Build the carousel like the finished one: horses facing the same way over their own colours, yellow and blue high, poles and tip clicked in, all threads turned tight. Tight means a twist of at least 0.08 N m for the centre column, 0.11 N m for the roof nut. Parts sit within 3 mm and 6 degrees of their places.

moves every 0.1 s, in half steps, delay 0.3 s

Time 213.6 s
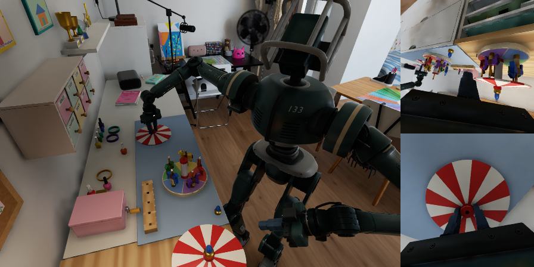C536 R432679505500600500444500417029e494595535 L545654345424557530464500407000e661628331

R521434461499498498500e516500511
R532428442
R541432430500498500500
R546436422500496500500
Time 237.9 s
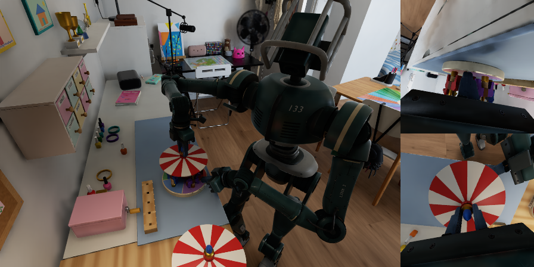C536 R482645419499600499548499412025e465601492 L502677413434556550440499420000e603665352

R500498500500612500500
R500498500500612500500
R500498500502612499500
R500498500502586499500
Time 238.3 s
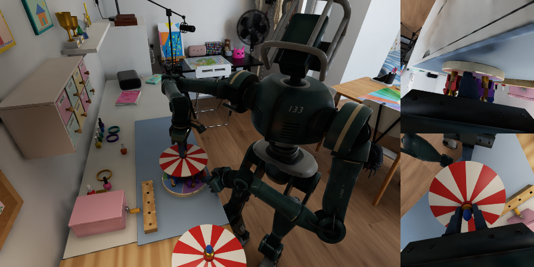C536 R482645419500600499477499403025e465600492 L502677413434556550440499420000e602665352

R500498500500542500500
hold
hold
hold
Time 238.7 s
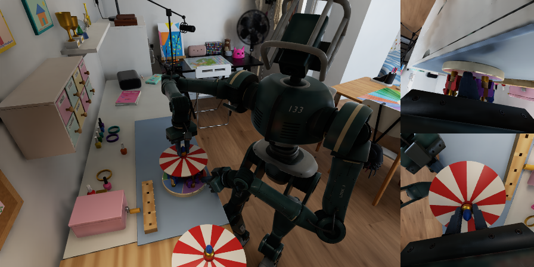C536 R482645419499600499414499448025e465600492 L502677413434556550440499420000e602665352

hold
R500496500
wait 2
R500496500502500499511
hold
R500498500500500500500
hold
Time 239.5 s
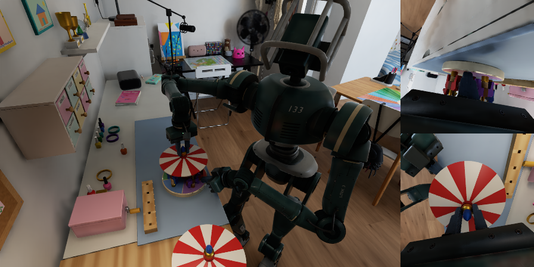C536 R482645419499600499414499450026e465600493 L502677413434556550440499420000e602665352

R500502500500476500500e500494504
R500502500500432500500
R499500498500400500500
R497500499500390500500
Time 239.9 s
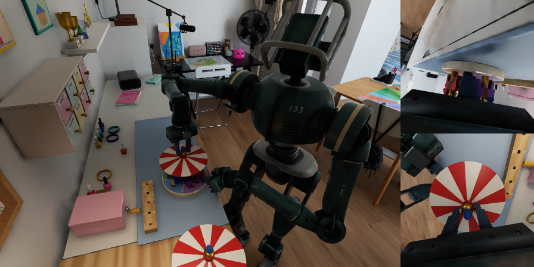C536 R482645419499600499415499448036e465600492 L502677413434556550440499420000e602665352

R498500501500388500500
R500502500500388500500e500500500
R500502500500388500500
R499500498500390500500
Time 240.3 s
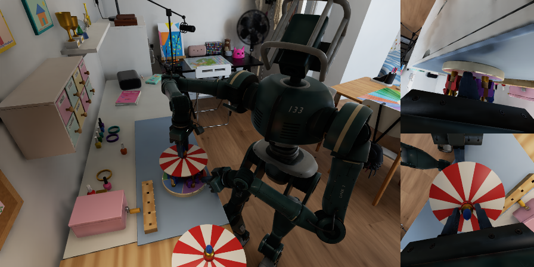C536 R482645419499600499461499408036e465600492 L502677413434556550440499420000e602666351

R498500501500390500500
R498500501500388500500
R500502500500388500500e501498502
R499500498500390500500
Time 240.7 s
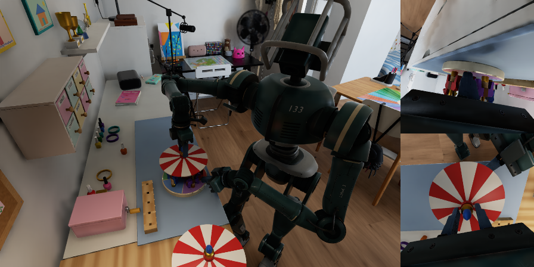C536 R482645419499600499551499414036e465600492 L502677413434556550440499420000e602665352

R499500498499390498500
R500502500499388498500
R500500500500388500500
R500500500500388500500e498500501
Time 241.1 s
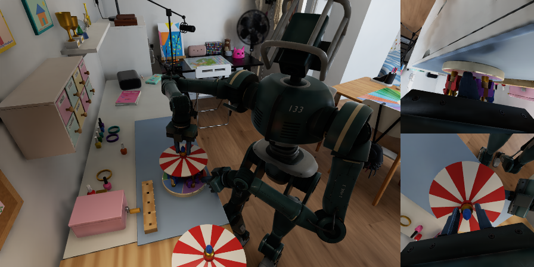C536 R482645419499600499598501480036e465601492 L502677413434556550440499420000e602665352

R499502498500390500500
R497502499500390500500
R498500501500388500500
R498500501500388500500e498496501
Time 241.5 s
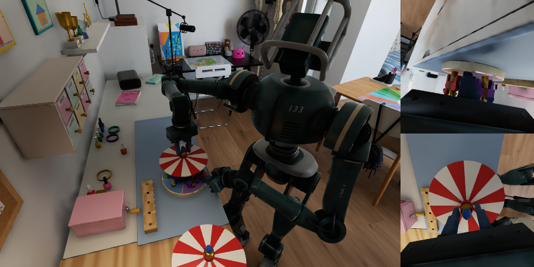C536 R482645419500600499586501551036e465601492 L502677413434556550440499420000e602665352

R500500500500388500500
R499500498500388500500
R499502498499388498500
R497500499499390498500
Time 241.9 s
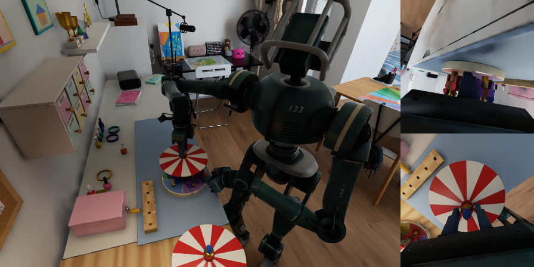C536 R482645419499600499510501599036e465602492 L502677413434556550440499420000e602665352

R498500501500390500500
R500500500500388500500e498494501
R500500500500388500500
R498500501500388500500
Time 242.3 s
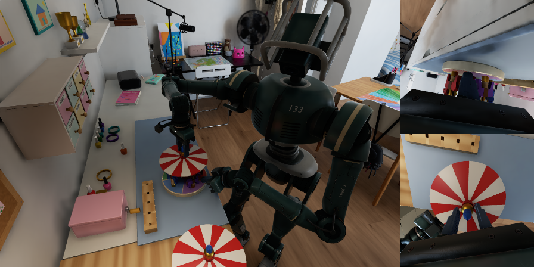C536 R482645419500600499442501581036e465603492 L502677413434556550440499420000e602665352

R500502500500414500500
R499502498500458500500
hold
hold
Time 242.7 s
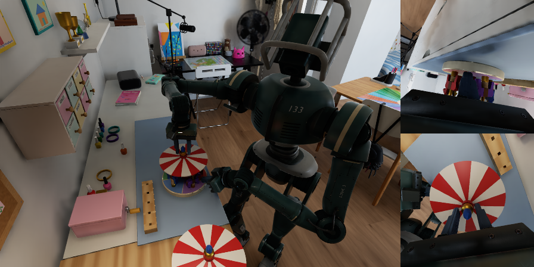C536 R482645419500600499400500503036e465602492 L502677413434556550440499420000e602665352

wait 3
R498502501
hold
R500502500
hold
